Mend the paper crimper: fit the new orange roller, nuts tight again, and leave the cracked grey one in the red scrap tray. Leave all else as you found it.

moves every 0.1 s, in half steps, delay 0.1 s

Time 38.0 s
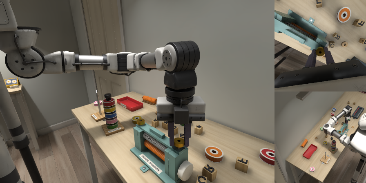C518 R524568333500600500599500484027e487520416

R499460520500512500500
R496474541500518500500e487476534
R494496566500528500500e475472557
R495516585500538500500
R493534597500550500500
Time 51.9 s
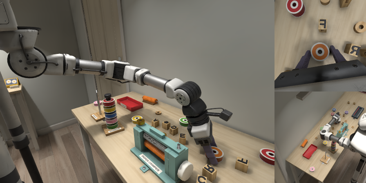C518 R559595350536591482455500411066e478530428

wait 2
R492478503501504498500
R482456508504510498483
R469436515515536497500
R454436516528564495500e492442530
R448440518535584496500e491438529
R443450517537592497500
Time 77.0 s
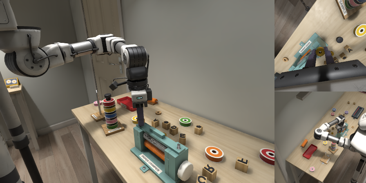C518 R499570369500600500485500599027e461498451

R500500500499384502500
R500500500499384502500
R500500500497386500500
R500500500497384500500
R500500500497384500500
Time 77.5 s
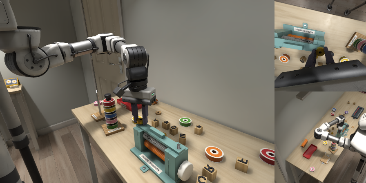C518 R499570369500600501409500542027e462497450

R500500500499384502500
R500500500499386502500
R500500500499384502500
R500500500499384502500
R500500500499384502500
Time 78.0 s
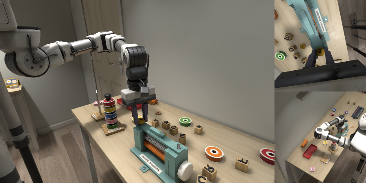C518 R499570369500600500416500446027e462494450

R500500500499386502500e497500503
R500500500497386500500
R500500500497384500500
R500500500499384502500
R500500500499384502500
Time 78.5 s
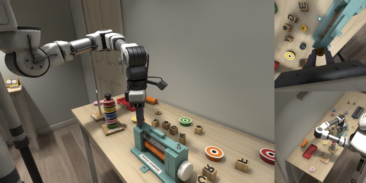C518 R499570369500600501498501400027e461493450

R500500500497384500500
R500500500497384500500
R500500500497384500500
R500500500497388500500
R500500500497400500500
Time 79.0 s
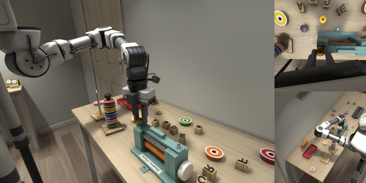C518 R499569369500600501583500444027e461490449

R500500500499416502500
R500500500499440502500
R500500500500462500510
R500500500500482500500
hold
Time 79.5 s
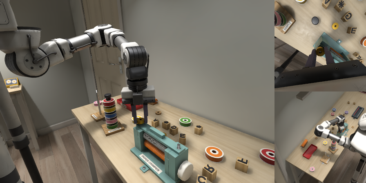C518 R499569369500600501600500497027e461487448

hold
hold
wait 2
R500500500500544500500
R500500500500588500500
R500500500500614500500
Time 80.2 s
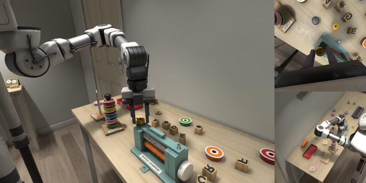C518 R499569369500600500599500489037e461487448

R500500500500616500500e500520506
R500500500498616499500
R500500500500616497500
R500500500501616498500
R500500500501618498500
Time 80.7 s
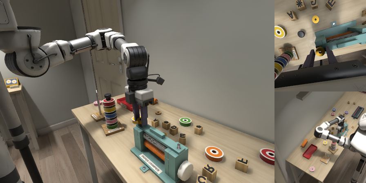C518 R499569369500600500546500411037e461491450

R501500498500618500500
R500500500500616500500
R500500500500616500500
R500500500501616498500
R500500500500616497500e500516500
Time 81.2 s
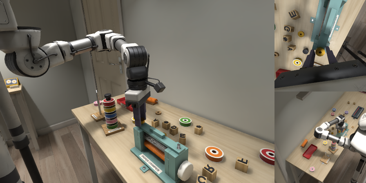C518 R499569369500600500449500414037e461493450

R500500500500616500500
R500500500500616500500
R500500500500616500500
R500500500501616498500
R502500501501616498500
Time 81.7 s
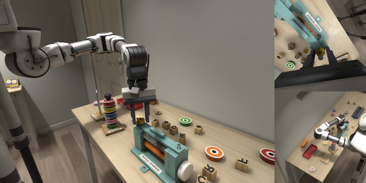C518 R498569369500600500400500496037e461496450

R500500500500618500500
R500500500500608500463
R500500500500564500500
R500500500500510500500
R500500500500450500500
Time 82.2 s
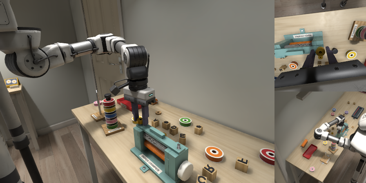C518 R499569369500600500433500574032e461497451

R501500498500410500500
R501500498500388500500e501498498
R501500498499384502500
R501500498499384502500
R501500498500384500500
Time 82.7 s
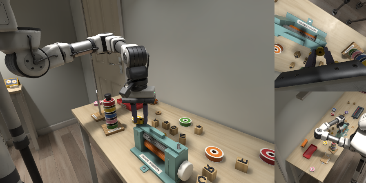C518 R499569369500600500401500514027e461497450

R501500498500384500500
R501500498499384502500
R501500498499384502500
R501500498499384502500e500496500
R501500498499384502500
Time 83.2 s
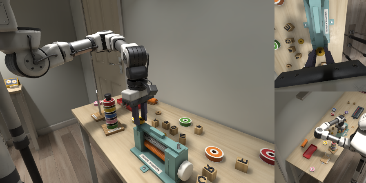C518 R498569369500600501434500425027e461494450

R501500498497384500500
R501500498497384500500
R501500498497384500500
R501500498497384500500
R501500498497384500500
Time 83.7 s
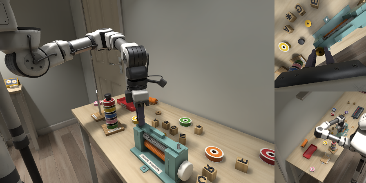C518 R498569369500600501527501404027e462491449

R501500498497384500500
R501500498497386500500
R501500498497404500500e497500503
R500498500497428500500
R500496500500460500500
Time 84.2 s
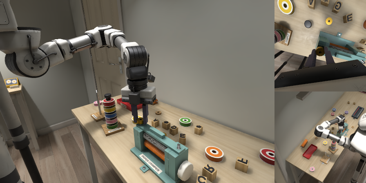C518 R499569369500600500594500467027e461488449

R500492500
R500492500500498500500
R500496500
hold
hold
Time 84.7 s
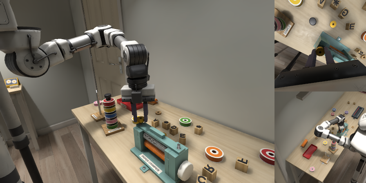C518 R499568369500600500599500484027e461488449

R502482501500502500500
R503464505500504500500
R513460516500508500500
R524472531500514500500
R540494552501524498500
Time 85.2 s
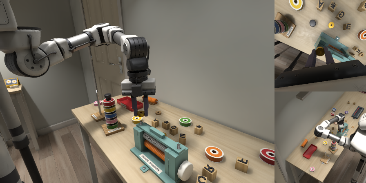C518 R500562370500600500598500480027e459486449

R549516568501532498500
R557534578500538497500
R562542579501544496500
R560546580503548497500
R559548579504552498500
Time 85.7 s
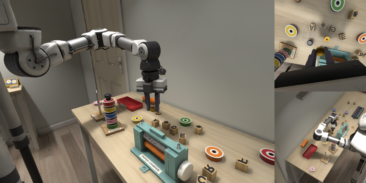C518 R513568388502600500587498451027e454491455

R557550581501552498500
R560550580501552498500
R560550580500548500500
R559552576502546501500
R554556572502542501500
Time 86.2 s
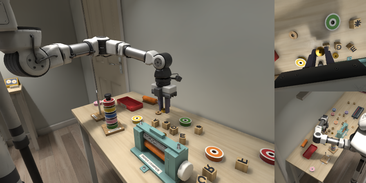C518 R528580408501600500559499419027e453500457

R548558567502538501500
R535556548500528500500
R522552527500518500500
R508540509
R503526503
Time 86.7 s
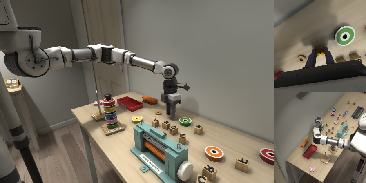C518 R538594420500600500537500407027e457510455

R500514500
hold
hold
R500502500500500500515
R500500500
R500498500
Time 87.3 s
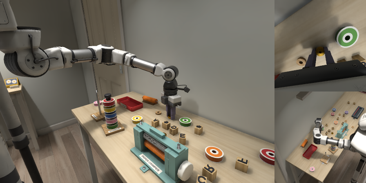C518 R538596420500600500537500407027e458511454

hold
R500498497
hold
hold
R500500500
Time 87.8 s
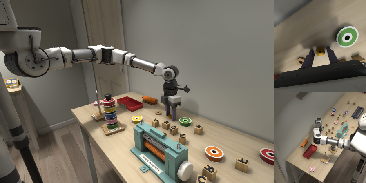C518 R538595420500600500537500407042e458511454

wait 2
R500476500
R500452497500504500493
R495434485500512497500
R489432467501522496500
R481436442502534491500
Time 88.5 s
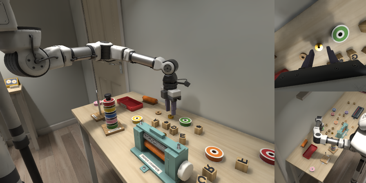C518 R537586418501600500532500405036e457507455

R475438421505544488500
R467446406505552488500
R465450399504556493500e506474492
R462458397503560497500
R462458397503562500500
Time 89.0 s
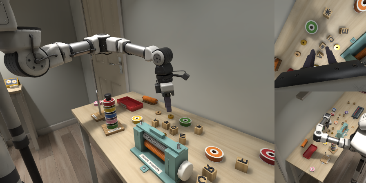C518 R530572397510600501491502400035e456497455

R462458397504562501500
R461458395503562503500
R461460395502560504500
R459462397501556508500
R459464397502550510500
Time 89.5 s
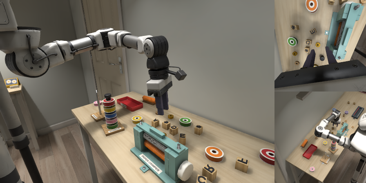C518 R520562371508600499442504419035e463492448

R460470402502544513500
R468482420502534510500
R477496444502522507500
R488508471500512503500
R495514488
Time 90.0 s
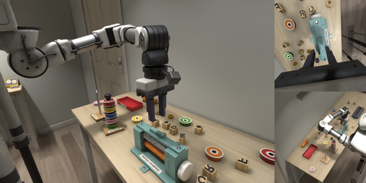C518 R511557352500600500420500440035e474489435

hold
hold
hold
R500516503
R500534503
R499546502
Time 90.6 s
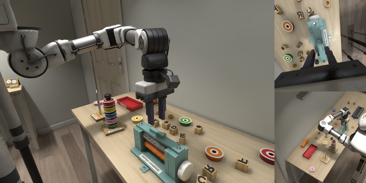C518 R511560351500600500419500441035e475491434

R500546500
R500538500
R500528500
R500514500
R500506500
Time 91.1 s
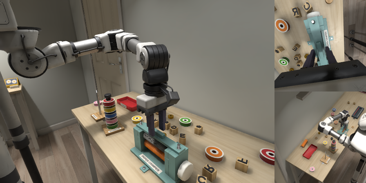C518 R511570351500600500419500441035e477495434

hold
R500500500500500500465
hold
hold
hold
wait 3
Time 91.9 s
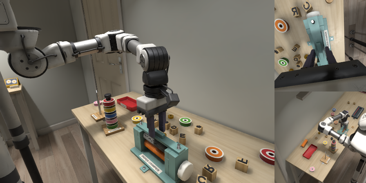C518 R511570351500600500419500441027e477496434

hold
hold
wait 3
R500484500
R500466500500498500500
R504452501500494500500
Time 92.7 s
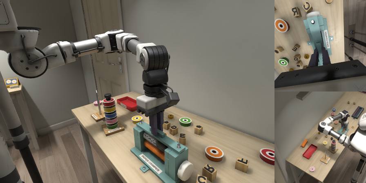C518 R511569351500600500419500441013e477495434

R513452503500488500500
R534462513500480500500
R554478520500470500500
R577498527500454500500
R595516531500442500500
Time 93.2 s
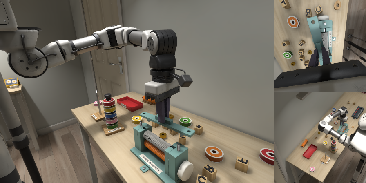C518 R519560354500600500430500428013e476491434

R602530535500432500500
R605536534500426500500
R604540536502422501500
R601544533503424500500
R587552530501430498500
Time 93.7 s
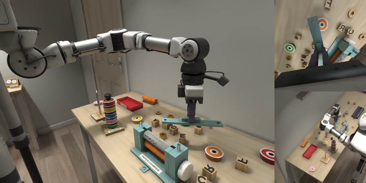C518 R544567362499600500484500401013e481495428

R576558525501440498500
R558564521500448500500
R544568514501458498500
R523566507501470498500
R512556502501480498500
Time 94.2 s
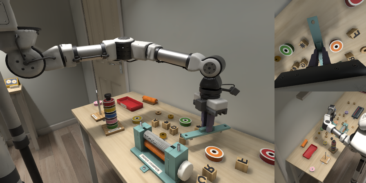C518 R560583368500600500530500405013e487505419

R503542500
R500528500
R500514500
hold
hold
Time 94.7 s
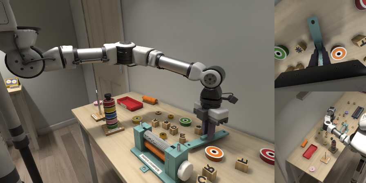C518 R561589368500600500536500407013e488510417

R500504500500500500520
R500502500
R500500500
hold
hold
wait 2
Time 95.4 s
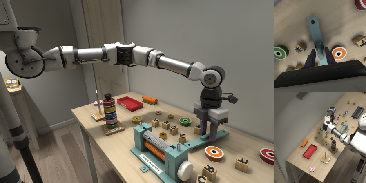C518 R561589368500600500536500407033e487510417

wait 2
R500480500
R497460500500502500513
R487448497500510500500
R471454491500522497500
R447454481502538494500e478468541
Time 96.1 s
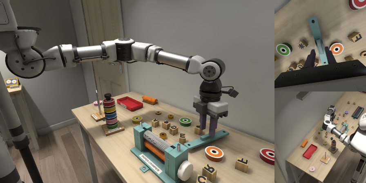C518 R559582367500600500532500405034e487506418

R427454475504550493500
R414454471505562491500
R410460470506570492500
R408462469506576492500
R407464468509578492500
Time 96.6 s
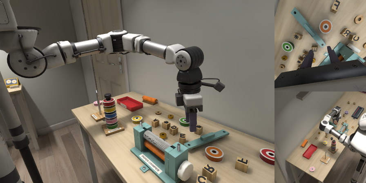C518 R540572361508600502483504401046e480497429

R404466468509576492500
R405466466511572493500
R410470470511564493500
R415476470510554495500
R433490477508538497500
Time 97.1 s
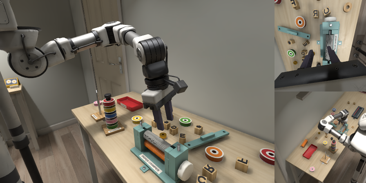C518 R517564353517599504430515430046e475487434

R456502484506524500500
R478510492503512500500
R494512498
R500510500
hold
